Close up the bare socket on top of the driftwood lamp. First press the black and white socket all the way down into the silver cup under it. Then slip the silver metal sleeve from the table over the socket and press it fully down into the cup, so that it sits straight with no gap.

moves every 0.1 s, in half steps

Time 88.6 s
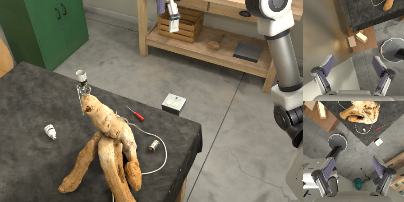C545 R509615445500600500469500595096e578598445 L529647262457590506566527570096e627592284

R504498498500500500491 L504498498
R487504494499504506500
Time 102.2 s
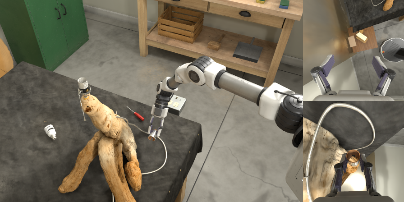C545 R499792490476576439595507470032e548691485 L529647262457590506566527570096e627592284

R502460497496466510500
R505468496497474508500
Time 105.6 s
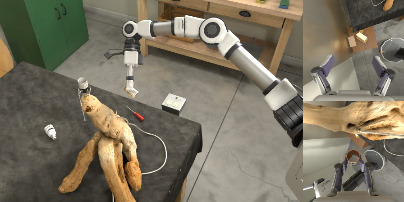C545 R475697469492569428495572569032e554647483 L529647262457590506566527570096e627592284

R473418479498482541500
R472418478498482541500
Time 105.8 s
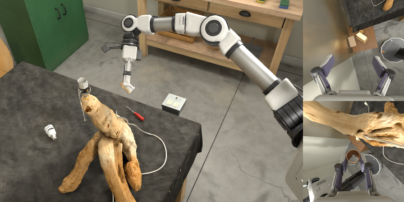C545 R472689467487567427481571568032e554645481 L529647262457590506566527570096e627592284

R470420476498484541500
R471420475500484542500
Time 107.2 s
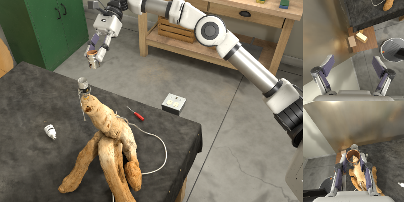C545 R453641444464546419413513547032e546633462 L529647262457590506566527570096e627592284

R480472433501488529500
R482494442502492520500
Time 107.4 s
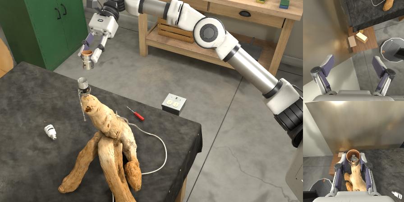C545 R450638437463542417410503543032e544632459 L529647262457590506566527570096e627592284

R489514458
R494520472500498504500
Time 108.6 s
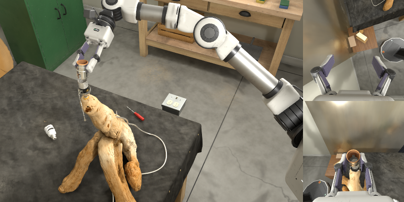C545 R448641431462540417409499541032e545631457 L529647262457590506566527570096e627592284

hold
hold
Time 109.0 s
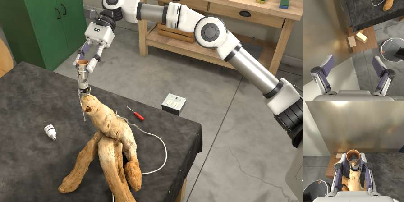C545 R448641431462541417409499541032e545630458 L529647262457590506566527570096e627592284

R500510500500504500500
R499516502
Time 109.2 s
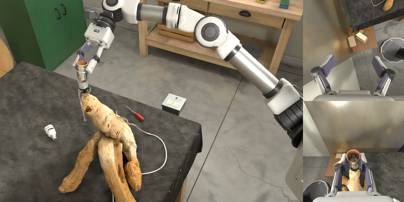C545 R447643431461540417409499542032e545630458 L529647262457590506566527570096e627592284

R502514501500502500500
R504508498
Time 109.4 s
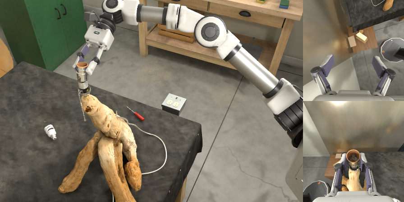C545 R447644432461540417410500543032e545631458 L529647262457590506566527570096e627592284

R503502495
R503500492
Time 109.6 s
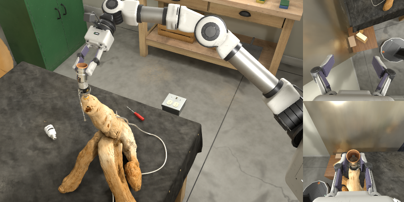C545 R447644431461540417410499543032e545630459 L529647262457590506566527570096e627592284

R502498489
R502500489
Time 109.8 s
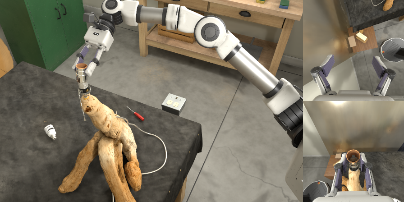C545 R446645431461541418410499543032e545631458 L529647262457590506566527570096e627592284

hold
R503502492501500498500
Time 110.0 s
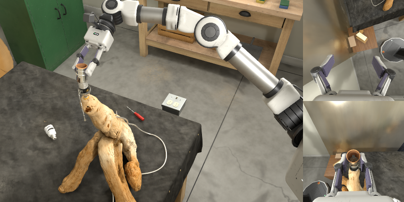C545 R446645431461541418410499543032e545631458 L529646262457590506566527570096e627592284

R503504492505500496500
R503506492510500495500
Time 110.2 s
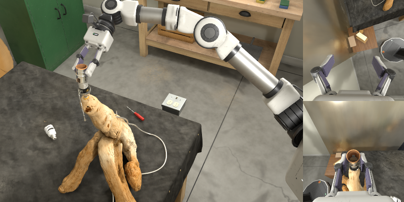C545 R446645431461543419410500543032e544631457 L529647262457590506566527570096e627592284

R502506489517500492500
R502508489522500490500
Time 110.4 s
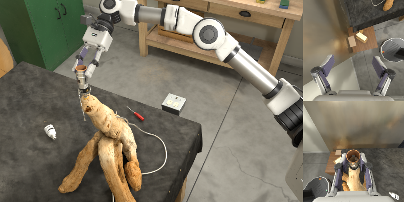C545 R446646430463549421410500543032e543631456 L529647262457590506566527570096e627592284

R502508489524500489500
R502508489520500491500
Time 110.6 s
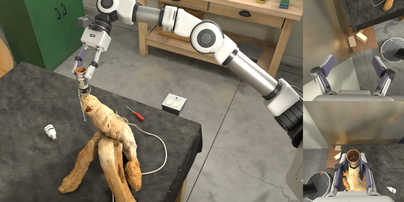C545 R446647430464556425410500543032e541631452 L529647262457590506566527570096e627592284

hold
hold
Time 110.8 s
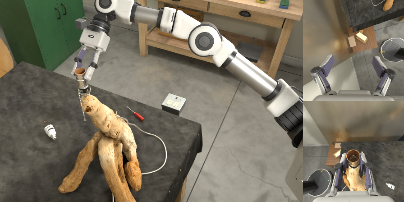C545 R445647429465559427410500543032e540632450 L529647262457590506566527570096e627592284

hold
hold
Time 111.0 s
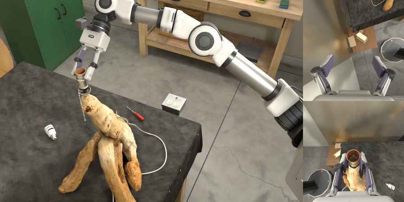C545 R446647429465559427410500543032e540632450 L529647262457590506566527570096e627592284

R505508496503498499500
R505516496507496497500
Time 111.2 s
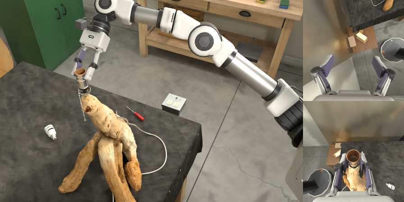C545 R445648429466560427409500542032e540632450 L529647262457590506566527570096e627592284

R505524496
R506526499503498499500
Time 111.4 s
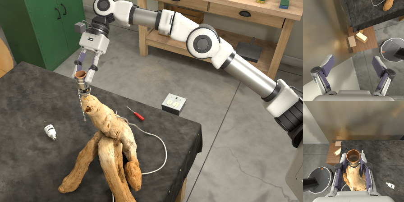C545 R445651429468562428409500541032e538634449 L529647262457590506566527570096e627592284

R506526499
R507522497
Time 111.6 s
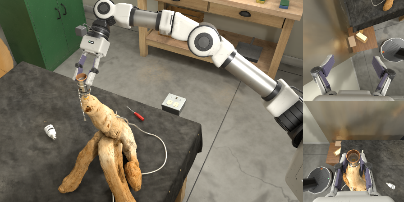C545 R445653429468561428409500541032e539633451 L529647262457590506566527570096e627592284

R507514497
hold
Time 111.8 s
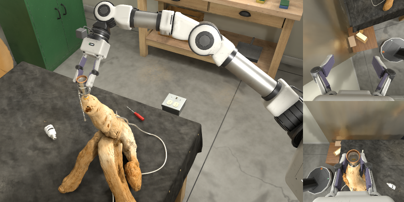C545 R445655429467561428409500541032e540632451 L529647262457590506566527570096e627592284

hold
hold
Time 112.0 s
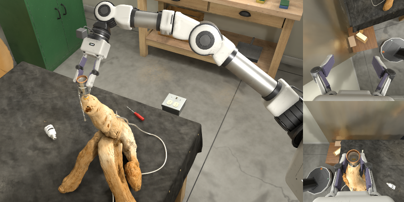C545 R446655429467561428409500541032e540632452 L529647262457590506566527570096e627592284

hold
R504508498503500499500
R504516498
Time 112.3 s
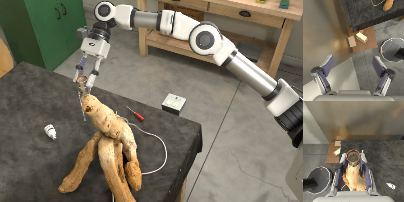C545 R446655429467561428409499541032e540632452 L529647262457590506566527570096e627592284

R504524498504500498500
R505530496505500496500
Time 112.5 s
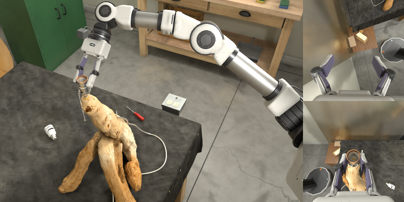C545 R446655429466561428409499542032e540632452 L529647262457590506566527570096e627592284

R505530496
hold
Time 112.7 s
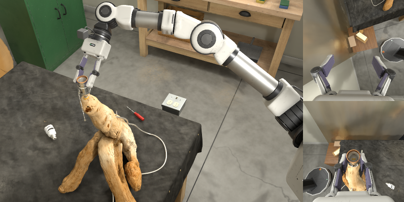C545 R446655429466561428409498542032e541632452 L529647262457590506566527570096e627592284

hold
R504520498
R504510498503498495500
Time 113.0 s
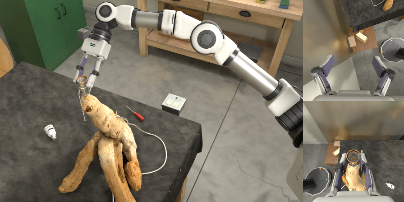C545 R446655429466561428409498542032e541632452 L529647262457590506566527570096e627592284

R504502498
R504494498501498498500
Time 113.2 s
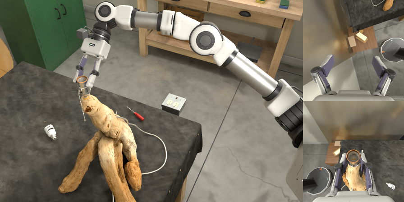C545 R445655429467561428409499541032e540633452 L529647262457590506566527570096e627592284

R507492497
R507492497
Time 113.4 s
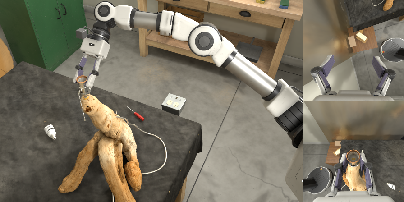C545 R445655429468561428409500541032e540633451 L529647262457590506566527570096e627592284

hold
hold
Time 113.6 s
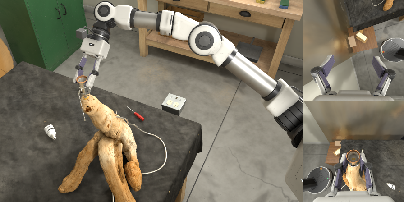C545 R445655429468561428409500541032e540632451 L529647262457590506566527570096e628592284

R507494497500500500538
R507494500500500500540
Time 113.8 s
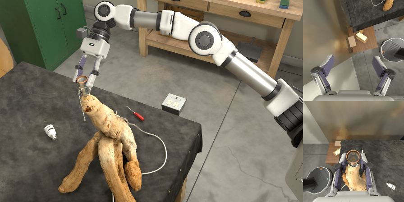C545 R445654429467561428409500541041e540632451 L529646262457590506566527570096e628592284

R515484514501500498540
R523472531501500498537
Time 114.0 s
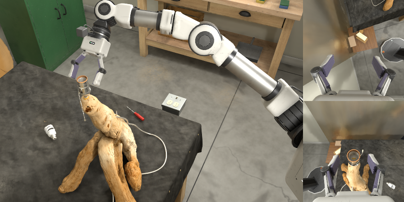C545 R446653431468562428409500541078e540632452 L529647262457590506566527570096e628592284

R541460544
R558456550500500500510
